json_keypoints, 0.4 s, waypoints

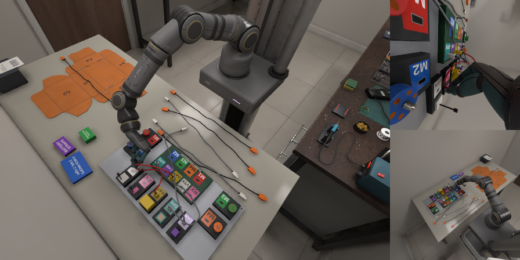R 640 30 55, 71 23 -67, -26 96 5, 0, tips 13 33 105, 14 42 105, 6 38 53. Base. Camera 747 357 696, -45 -36 -82, -67 74 5
{"arm": {"points": [554.7, 2.9, 134.9, 642.2, 20.5, 54.1, 637.0, 39.8, 55.2], "thumb": [13.3, 32.6, 105.2], "index": [14.1, 41.8, 105.1], "middle": [5.5, 38.1, 52.6]}, "base": [0.0, 0.0, 0.000]}

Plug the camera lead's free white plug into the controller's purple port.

{"arm": {"points": [530.5, 0.3, 126.3, 618.5, 17.2, 45.8, 613.2, 37.2, 46.9], "thumb": [13.9, 49.7, 98.7], "index": [17.2, 26.4, 98.5], "middle": [5.5, 38.1, 52.5]}, "base": [0.8, -0.4, 0.000]}
